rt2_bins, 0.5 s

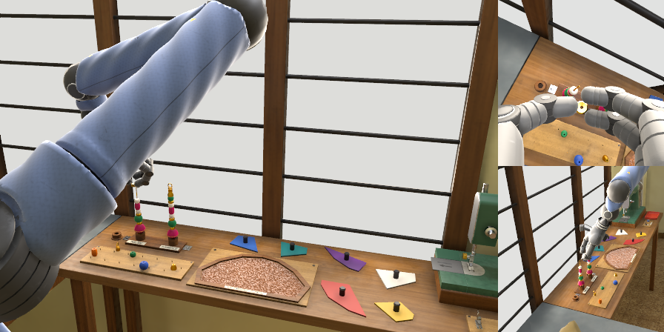R 761 -59 1004, 50 -3 -86, 28 -94 19, 5, tips 0 -15 159, 15 9 159, -15 15 161. Camera -345 -691 1493, 91 24 -33, 25 -97 1

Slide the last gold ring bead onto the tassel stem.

0 150 136 128 136 120 128 252 128 128 128 128 128 128 128 128 128
